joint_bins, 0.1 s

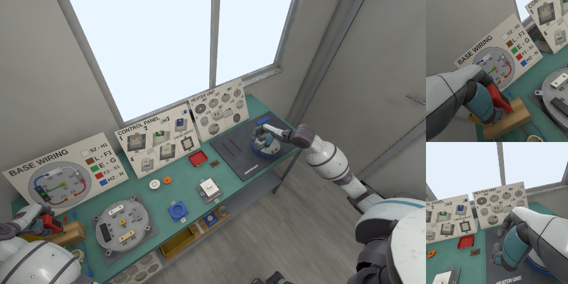R joints 18 42 1 127 42 -72 65, 619 -283 236, 27 58 -77, 91 -42 0, 6, tips 24 40 133, 27 77 135, 9 55 93. L joints 57 35 13 59 37 -83 -37, 798 660 189, -1 0 -100, -98 19 0, 36, tips 21 -29 153, 30 -85 155, 6 -86 154. Torso joints 553. Base. Camera 236 289 1034, 49 -39 -78, -58 -81 3

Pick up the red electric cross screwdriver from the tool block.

128 128 128 128 128 128 128 12 128 128 128 128 128 128 128 128 128 130 129 127 129 128 125 129 45 128 128 128 128 128 128 128 128 128 128 128 128 128
